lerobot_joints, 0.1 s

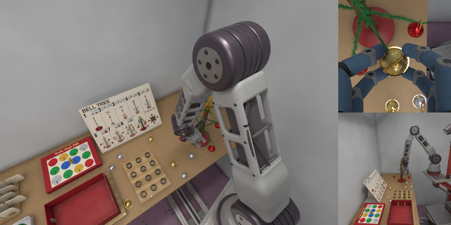R joints 13 32 137 112 -30 63, 547 -200 179, -12 -45 -88, -98 21 3, 20, tips 19 -19 146, 18 18 146, -18 16 145, -18 -16 146. Torso joints 521. Base. Camera 360 223 939, 43 -46 -78, -73 -68 0
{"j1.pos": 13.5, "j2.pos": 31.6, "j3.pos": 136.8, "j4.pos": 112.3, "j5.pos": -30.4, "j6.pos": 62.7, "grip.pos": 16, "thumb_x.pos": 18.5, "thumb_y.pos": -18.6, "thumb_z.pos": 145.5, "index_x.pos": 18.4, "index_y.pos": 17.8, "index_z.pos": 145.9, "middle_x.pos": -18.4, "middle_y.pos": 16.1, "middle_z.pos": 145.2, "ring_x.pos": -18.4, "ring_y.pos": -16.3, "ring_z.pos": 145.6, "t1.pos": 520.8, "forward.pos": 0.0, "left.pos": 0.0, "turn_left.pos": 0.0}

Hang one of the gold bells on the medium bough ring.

{"j1.pos": 14.7, "j2.pos": 31.2, "j3.pos": 137.6, "j4.pos": 107.7, "j5.pos": -28.5, "j6.pos": 67.0, "grip.pos": 4, "thumb_x.pos": 18.0, "thumb_y.pos": -11.8, "thumb_z.pos": 143.0, "index_x.pos": 18.4, "index_y.pos": 5.2, "index_z.pos": 141.2, "middle_x.pos": -18.4, "middle_y.pos": 7.5, "middle_z.pos": 142.3, "ring_x.pos": -18.4, "ring_y.pos": -5.5, "ring_z.pos": 141.7, "t1.pos": 520.8, "forward.pos": 0.0, "left.pos": 0.0, "turn_left.pos": 0.0}
